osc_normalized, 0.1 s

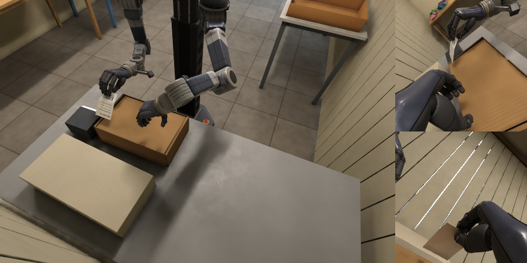R 519 -64 986, 91 2 -40, 40 1 91, 0, tips 15 43 124, 21 54 125, 4 55 125, -12 51 121, -28 52 109. L 568 184 987, 0 0 -100, -4 100 0, 44, tips 15 -17 124, 21 -76 125, 4 -76 125, -12 -77 122, -27 -79 109. Base. Camera 986 517 1642, -55 -21 -81, -40 92 4

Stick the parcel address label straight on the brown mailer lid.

[-0.011, 0.073, -0.007, 0.000, 0.000, 0.000, 1.00, 0.000, 0.000, 0.000, 0.000, 0.000, 0.000, 0.000, 0.000, 0.000, 0.000, 0.000, 0.000, 0.000, 0.000, 0.000, 0.000, 0.000, 0.000, 0.000, 0.000, 0.000, 0.08, 0.000, 0.000, 0.000, 0.000, 0.000, 0.000, 0.000, 0.000, 0.000, 0.000, 0.000, 0.000, 0.000, 0.000, 0.000, 0.000, 0.000, 0.000]
